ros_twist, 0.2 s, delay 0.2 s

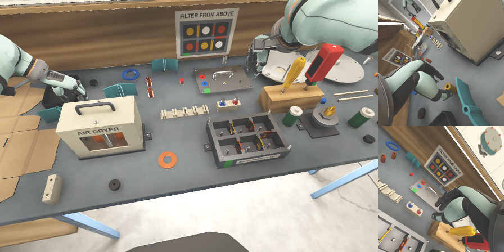R 508 -261 1052, 0 0 -100, 100 -8 0, 14, tips 12 26 105, 20 52 105, 5 52 105. L 614 247 905, 0 -5 -100, 0 100 -5, 18, tips 13 -18 104, 13 -60 105, 5 -37 62. Base. Head -10 46. Camera 143 -15 1350, 58 -13 -81, -18 -98 2

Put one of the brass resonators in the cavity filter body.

right_twist: {linear: {x: 0.000, y: 0.000, z: 0.000}, angular: {x: 0.00, y: 0.00, z: 0.00}}
right_gripper: {position: 0.014}
right_thumb: {thumb_x: 0.000, thumb_y: 0.000, thumb_z: 0.000}
right_index: {index_x: 0.000, index_y: 0.000, index_z: 0.000}
right_middle: {middle_x: 0.000, middle_y: 0.000, middle_z: 0.000}
left_twist: {linear: {x: 0.004, y: 0.007, z: -0.044}, angular: {x: 0.18, y: 0.00, z: 0.00}}
left_gripper: {position: 0.018}
left_thumb: {thumb_x: 0.000, thumb_y: 0.000, thumb_z: 0.000}
left_index: {index_x: 0.000, index_y: 0.000, index_z: 0.000}
left_middle: {middle_x: 0.000, middle_y: 0.000, middle_z: 0.000}
cmd_vel: {linear: {x: 0.000, y: 0.000}, angular: {z: 0.00}}
head: {pan: 0.00, tilt: 0.00}
